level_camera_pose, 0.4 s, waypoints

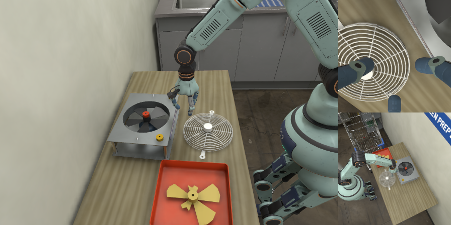R 33 610 730, -1 100 0, -27 0 96, 58, tips 0 -37 147, 32 18 146, -32 18 146. Base. Camera 1563, -5 65 75, 100 7 0
R508652432499600500473500596058t500500500i500500500m500500500 B500500500

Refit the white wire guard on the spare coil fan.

R524656431500600500411500546058i501500500
